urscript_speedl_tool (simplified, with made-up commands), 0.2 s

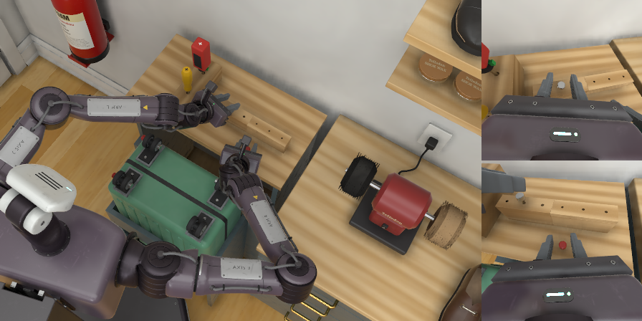R 70 1549 747, 23 62 75, 96 0 -29, 34. L 18 1491 863, 60 58 56, 68 0 -73, 34. Base. Camera 2448, 3 91 41, 100 -3 0

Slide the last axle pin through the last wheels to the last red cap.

right: speedl(in_tool([-0.014, 0.000, 0.007, 0.03, 0.00, -0.03]), a=5)
right: rq_move(175)
left: speedl(in_tool([-0.016, 0.001, 0.010, 0.00, 0.00, 0.00]), a=5)
left: rq_move(176)
set_base([0.000, 0.000, 0.00])
